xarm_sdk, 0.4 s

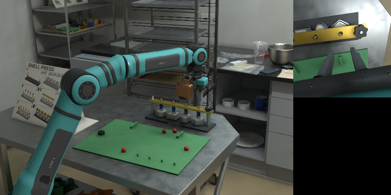R 914 13 135, 1 0 -100, 49 -87 0, 41. Camera -188 -1311 799, 50 79 -35, 84 -55 -3
arm.set_servo_cartesian([914.3, 13.3, 135.1, 179.8, -0.3, 29.3])
arm.set_gripper_position(320)

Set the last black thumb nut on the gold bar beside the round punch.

arm.set_servo_cartesian([838.5, 52.7, 135.9, 179.9, -0.2, 48.7])
arm.set_gripper_position(366)
